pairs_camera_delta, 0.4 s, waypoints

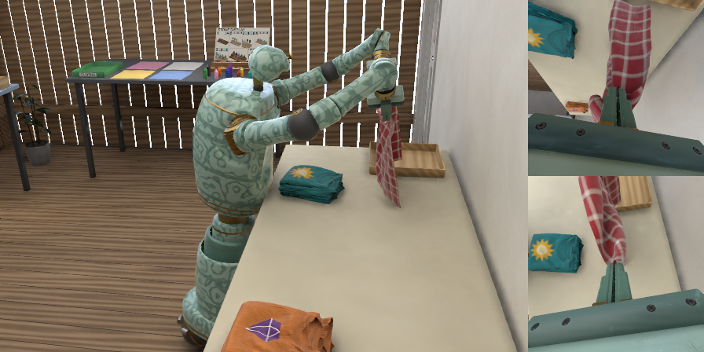R 401 -195 1821, 22 53 82, 97 -9 -21, 2. L 457 -324 2122, 3 98 -19, 97 -7 -21, 2. Base. Camera 919, -3 -92 -40

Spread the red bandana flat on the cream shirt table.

R: position x=-2 y=-8 z=-4 rotation rx=+0.3 ry=+0.0 rz=-0.1 grip=-2 | L: position x=-1 y=-9 z=-3 rotation rx=-0.3 ry=-0.1 rz=+0.0 grip=-2 | base forward=+0 left=+0 turn_left=+0.0
